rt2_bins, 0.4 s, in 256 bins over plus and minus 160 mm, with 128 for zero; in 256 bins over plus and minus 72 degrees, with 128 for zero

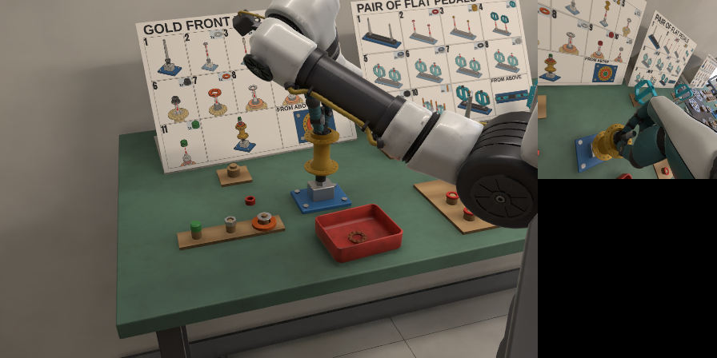R 456 -429 143, 1 0 -100, 1 -100 0, 4, tips 15 33 124, 16 60 125, 7 45 63, -10 43 56, -22 41 51. Base. Camera 164 245 458, 44 -75 -50, -87 -49 -4

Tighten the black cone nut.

0 127 128 129 129 128 122 255 128 128 128 128 128 128 128 128 128 128 128 128 128 128 128 128 128 128
